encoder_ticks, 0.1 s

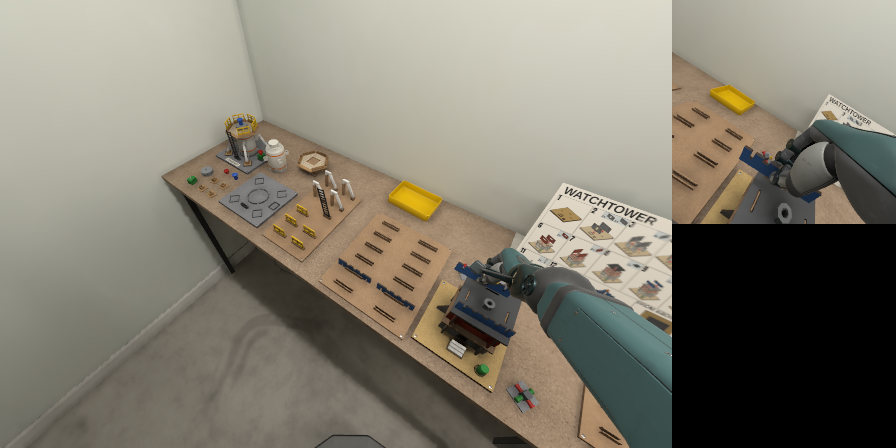R joints -66 17 109 13 19, 266 538 206, -15 17 -98, 63 78 4, 0, tips 16 39 124, 24 53 126, 7 53 125. Torso joints 643. Base. Head 91 50. Camera -61 250 732, -1 64 -77, 100 1 0
1292,2242,3292,2192,2269,0,16,39,124,24,53,126,7,53,125,643,0,0,2048,3078,2618

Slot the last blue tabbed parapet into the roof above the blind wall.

1293,2244,3291,2193,2268,0,19,59,116,21,42,121,6,43,119,643,2,0,2048,3077,2618
